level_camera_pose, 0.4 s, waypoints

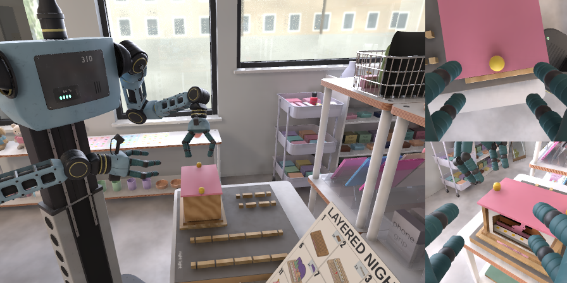R -215 408 783, 75 31 58, 61 0 -79, 69, tips 18 -43 131, 19 42 131, -19 42 131, -19 -42 131. L -60 446 926, 0 89 -46, -100 3 7, 67, tips 18 43 131, 19 -40 131, -19 -40 131, -19 40 132. Base. Camera 637, -1 39 92, 100 2 0
R446602446575531558561500421069t500500500i500500500m500500500r500500500 L485611481500589454400503507067t500500500i500500500m500500500r500500500 B500500500

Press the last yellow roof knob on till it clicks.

R440600441575531558561500421070i500501500m500501500r500499500 L484592497499589454400503507070i500497500m500497500r500503500
